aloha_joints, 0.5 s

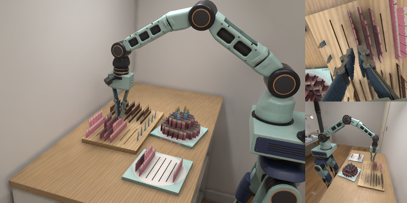R joints -6 51 -10 73 10 57 -94, 641 -6 124, 0 0 -100, 100 -3 0, 10. Torso joints 432. Base. Camera 206 1111 669, 23 -90 -37, -96 -28 6
[-0.098, 0.891, -0.183, 1.274, 0.168, 0.988, -1.646, 0.07, 0.432, 0.000, 0.000, 0.000]

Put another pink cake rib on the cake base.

[-0.095, 0.913, -0.181, 1.238, 0.167, 0.999, -1.643, 0.07, 0.432, 0.000, 0.000, 0.000]
